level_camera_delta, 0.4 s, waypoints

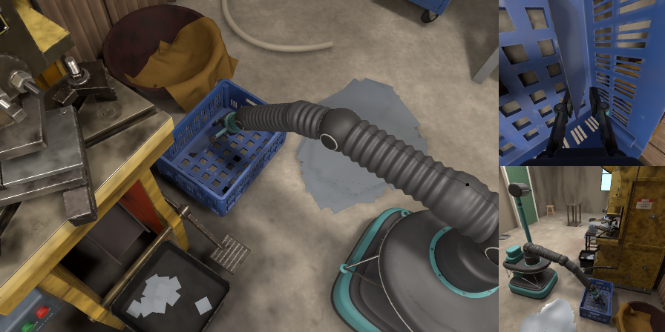R -57 1245 810, -41 83 38, -61 -56 56, 26. Camera 1332, 4 89 46, 100 -4 0

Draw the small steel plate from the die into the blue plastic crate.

R508512492496500498520
